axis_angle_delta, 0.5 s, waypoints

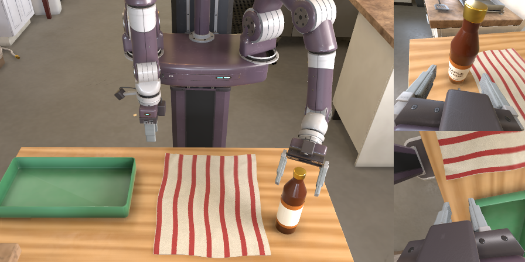R 284 -149 978, -1 0 -100, 100 -1 -1, 39. L 487 262 973, 80 -33 -50, -39 -92 -1, 94. Base. Camera 1166 -6 1705, -78 0 -63, -1 100 1

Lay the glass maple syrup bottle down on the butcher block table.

right position: 0.1 0.0 0.0
left position: 5.3 -2.7 -3.8; rotation: -0.07 -0.99 -0.14 0.4
base: 0.0 0.0 0.0
